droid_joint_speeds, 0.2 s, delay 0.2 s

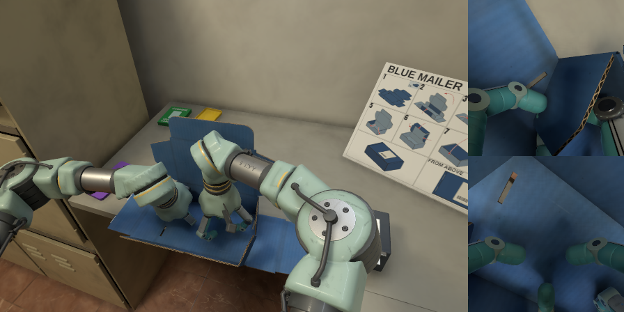R joints 111 12 -109 82 -97 95 118, 526 -23 19, 1 0 -100, -14 99 0, 44, tips 0 -30 132, 26 15 132, -26 15 132. L joints 94 27 -87 108 -150 114 44, 553 101 6, 44 8 -89, 89 1 45, 1, tips 0 5 132, 15 0 129, -4 -3 132. Torso joints 130. Base. Camera 136 -226 615, 71 29 -64, 34 -94 -5

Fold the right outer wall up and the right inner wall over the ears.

[0.16, 0.59, 0.19, 0.57, 0.02, -0.15, 0.20, 0.81, 0.000, 0.024, -0.010, -0.025, -0.012, -0.016, 0.025, -0.014, -0.016, 0.10, -0.01, -0.10, 0.05, 0.07, 0.00, 0.18, 0.91, 0.000, 0.000, 0.000, 0.000, 0.000, 0.000, 0.000, 0.000, 0.000, -0.004, 0.000, 0.000, 0.00]
